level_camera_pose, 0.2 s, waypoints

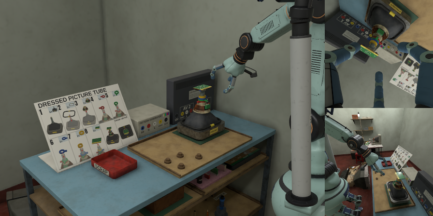R 271 412 1441, -31 79 53, -76 13 -64, 80, tips 0 -48 147, 42 24 146, -42 24 146. Base. Camera 722, 0 35 94, 100 0 0
R568603610469579553424513436080t500500500i500500500m500500500 B500500500

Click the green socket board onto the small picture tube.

done
